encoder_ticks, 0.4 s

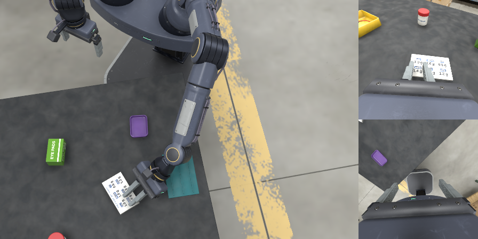R joints -42 32 -9 76 -12 84 36, 445 -3 250, 0 0 -100, 0 -100 0, 110. L joints 22 58 2 60 49 30 85, 747 323 24, 72 -37 -59, -46 -89 0, 24. Torso joints 466. Camera 995 586 1383, -38 -17 -91, -47 88 3
1567,2411,1940,2913,1915,3002,2460,110,2302,2710,2073,2728,2609,2384,3019,24,466

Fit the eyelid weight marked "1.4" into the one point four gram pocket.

1567,2411,1940,2913,1915,3002,2460,110,2203,2665,1934,2712,2524,2457,3197,64,466
